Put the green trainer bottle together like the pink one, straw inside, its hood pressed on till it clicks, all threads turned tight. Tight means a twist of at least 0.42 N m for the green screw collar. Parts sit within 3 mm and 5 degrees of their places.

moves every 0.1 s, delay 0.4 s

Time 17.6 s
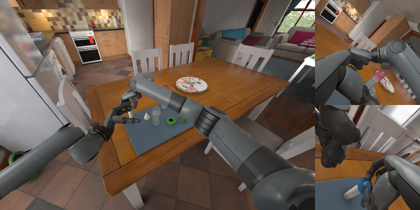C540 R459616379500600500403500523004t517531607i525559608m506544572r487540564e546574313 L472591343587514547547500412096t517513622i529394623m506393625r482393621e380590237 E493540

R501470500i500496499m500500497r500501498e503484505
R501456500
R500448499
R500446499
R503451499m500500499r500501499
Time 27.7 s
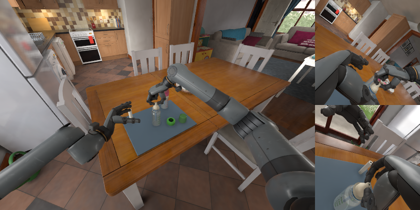C540 R498604373495600499400495506002t517531607i525556609m506544565r487541558e579575308 L472591343587514547547500412096t517513622i529394623m506393625r482393621e380590237 E493540

Rt500499500i500501500m500499500r500499500
Rt500498500m500499500r500499500
Rt500498500i500502500
R500498500t500497500i500503500
R500486500t500495500i501507500m500500502r500500501
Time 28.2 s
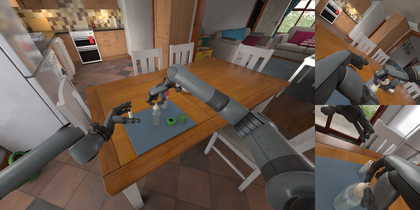C540 R498604373495600499400495506003t517531607i525557609m506544565r487542558e579575308 L472591343587514547547500412096t517513622i529394623m506393625r482393621e380590237 E493540

R502474500500502500500t500490500i501512500m500500505r500499505
R509471499500509500500t500486503i501516500m500500506r500499506
R518475499500517499500t500484509i501518505m500500506r500499506
R526484500500524499500t500485514i501518513m500501505r500500504
R530492501499529499500t500484513i501515514
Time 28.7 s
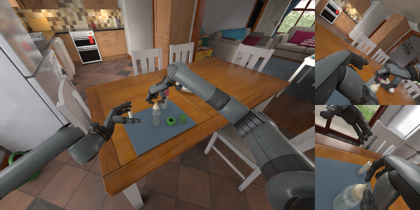C540 R498600373495600499400495506010t517526607i525562609m506543566r487541559e579574308 L472591343587514547547500412096t517513622i529394623m506393625r482393621e380590236 E493540

R532498501499532498500t500490507
R532502500499532498500t500496502i500505503r500500501
R529512500500530499500t500499500
R525522500500525499500e519503483
R516536500499516499500
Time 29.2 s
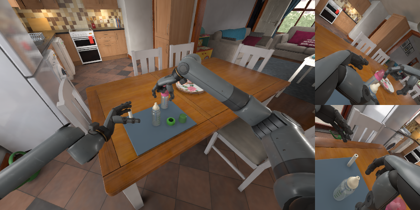C540 R510591373497600500411498545048t516502623i528590623m506544574r487540566e590571303 L472591343587514546547500412096t517513622i529394623m506393625r482393621e380590237 E493540

R508548501499508499500
R502555501500503500500
R500552500
R500543499
R500531499
